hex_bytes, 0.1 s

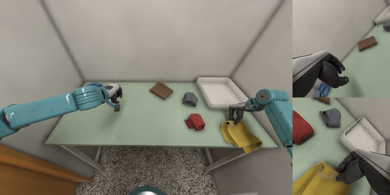R 495 528 325, 0 93 -37, 0 37 93, 2, tips 7 31 125, 21 45 124, 5 52 127. L -146 402 379, 4 96 26, -16 26 -95, 20, tips 15 -29 124, 21 -64 125, 4 -64 125. Base. Head -5 46. Camera 1366, 0 72 69, 100 0 0

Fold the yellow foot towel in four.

8018417F18157FE804FFF800800800800800800800800800800800800800800800CAE800800800800800800800800800800800800800800
